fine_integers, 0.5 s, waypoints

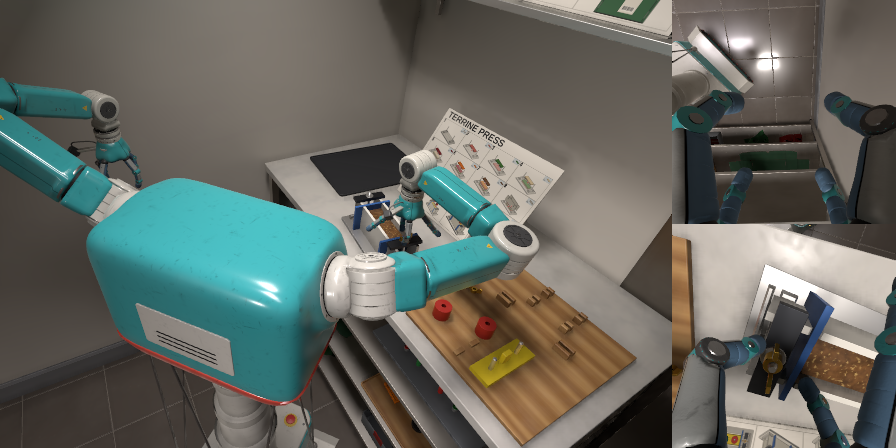R 434 -271 133, 0 -1 -100, 94 33 -1, 43, tips 0 -29 124, 96 0 109, 0 27 123, -93 0 111. L 250 505 189, 0 0 -100, -7 100 0, 89, tips 0 51 123, 51 0 123, 0 -51 123, -51 0 123. Base. Camera -441 -366 831, 74 25 -62, 36 -93 6
43395,-27109,13344,18165,25617,-110,4305,0,-2931,12378,9609,0,10855,0,2714,12306,-9305,0,11141,25016,50454,18890,1093,-31377,-45,8926,0,5138,12297,5076,0,12328,0,-5128,12317,-5123,0,12321,0,0,0

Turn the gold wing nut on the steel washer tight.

42963,-27923,13289,16934,26451,-109,2104,0,-1996,12292,9673,0,10883,0,1575,12234,-9641,0,10834,24994,50437,18911,1093,-31375,-49,8974,0,5178,12292,5177,0,12324,0,-5171,12313,-5166,0,12315,0,-3,2
